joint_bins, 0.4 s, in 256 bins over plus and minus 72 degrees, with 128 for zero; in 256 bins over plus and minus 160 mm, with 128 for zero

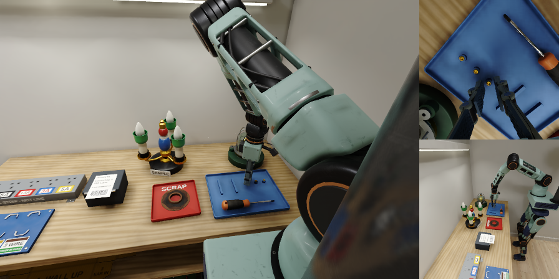R joints -23 61 -39 106 64 39 63, 494 -66 34, 0 1 -100, -87 48 1, 22. Torso joints 454. Base. Camera -87 187 580, 85 -13 -51, -14 -99 2

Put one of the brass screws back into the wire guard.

128 128 128 128 128 128 128 0 128 128 128 128
